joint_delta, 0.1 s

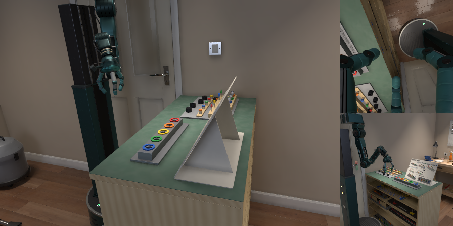R joints 64 3 137 13 -101 167, 231 -273 1078, 1 0 -100, -71 71 -1, 70, tips 0 -44 153, 38 22 153, -38 22 153. Torso joints 835. Base. Camera 890 -1205 1332, -35 88 -33, 93 35 -7

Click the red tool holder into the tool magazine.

R510499503508497495501i500500500m500500500 B543499473
